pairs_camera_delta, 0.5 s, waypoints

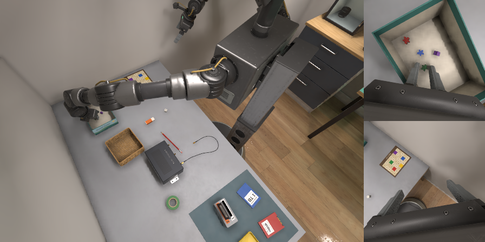R -27 -519 1101, -48 32 81, 11 -90 42, 110. L -507 -21 1077, -2 21 98, 99 12 0, 26. Base. Camera 969, 4 -50 -87

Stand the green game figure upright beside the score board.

R: position x=+0 y=+0 z=+0 | L: position x=+2 y=-9 z=-3 rotation rx=-29.9 ry=-0.4 rz=+17.9 | base forward=+0 left=+0 turn_left=+0.0
